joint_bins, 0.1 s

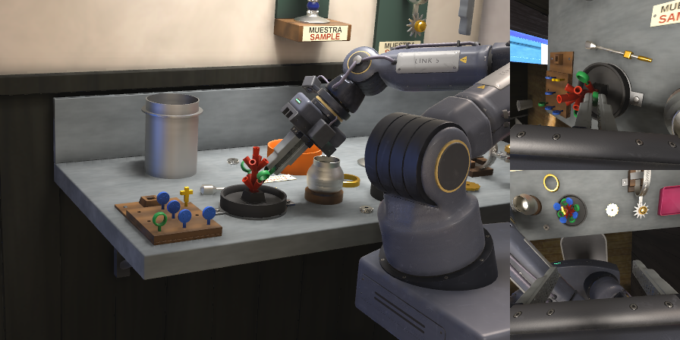R joints -35 0 3 95 -16 98 37, 307 -134 327, 0 0 -100, 0 -100 0, 110. L joints -78 92 -92 115 44 49 -26, 427 207 77, 20 64 -74, 1 -76 -65, 8. Torso joints 502. Base. Camera -792 911 499, 84 -46 -29, -46 -88 6

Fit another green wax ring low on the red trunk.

128 128 128 128 128 128 128 255 128 128 128 128 128 128 128 52 128 128 128 128
